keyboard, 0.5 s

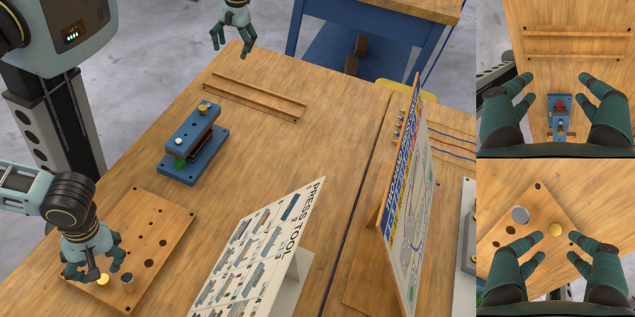R -226 725 349, 0 100 0, -90 0 -44, 36, tips 19 -26 131, 19 26 131, -19 26 131, -19 -25 131. L 29 611 974, 0 100 0, 91 0 -42, 66, tips 19 41 131, 19 -41 131, -19 -41 131, -19 41 131. Camera 803, 5 74 67, 100 -7 0

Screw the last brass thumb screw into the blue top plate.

R> f1 w2 x1
